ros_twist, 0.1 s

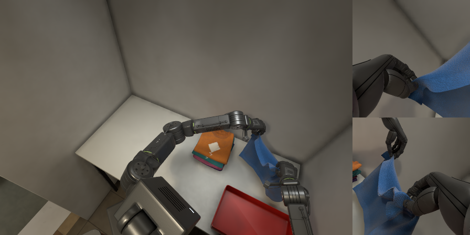R 640 26 271, 29 24 -93, 72 59 37, 2, tips 16 35 103, 19 50 106, 3 49 105, -11 43 102, -23 44 92. L 694 214 271, 30 -8 -95, -92 24 -31, 0, tips 15 -37 102, 18 -50 106, 4 -48 105, -10 -44 102, -23 -45 92. Base. Camera 92 -73 1069, 27 56 -78, 89 -45 -1

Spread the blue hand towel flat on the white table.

right_twist: {linear: {x: -0.004, y: -0.004, z: 0.088}, angular: {x: 0.00, y: 0.00, z: 0.00}}
right_gripper: {position: 0.000}
right_thumb: {thumb_x: 0.000, thumb_y: 0.000, thumb_z: 0.000}
right_index: {index_x: 0.000, index_y: 0.000, index_z: 0.000}
right_middle: {middle_x: 0.000, middle_y: 0.000, middle_z: 0.000}
right_ring: {ring_x: 0.000, ring_y: 0.000, ring_z: 0.000}
right_little: {little_x: 0.000, little_y: 0.000, little_z: 0.000}
left_twist: {linear: {x: 0.006, y: -0.006, z: 0.091}, angular: {x: 0.00, y: 0.00, z: 0.00}}
left_gripper: {position: 0.001}
left_thumb: {thumb_x: 0.000, thumb_y: 0.000, thumb_z: 0.000}
left_index: {index_x: 0.000, index_y: 0.000, index_z: 0.000}
left_middle: {middle_x: 0.000, middle_y: 0.000, middle_z: 0.000}
left_ring: {ring_x: 0.000, ring_y: 0.000, ring_z: 0.000}
left_little: {little_x: 0.000, little_y: 0.000, little_z: 0.000}
cmd_vel: {linear: {x: 0.000, y: 0.000}, angular: {z: 0.00}}
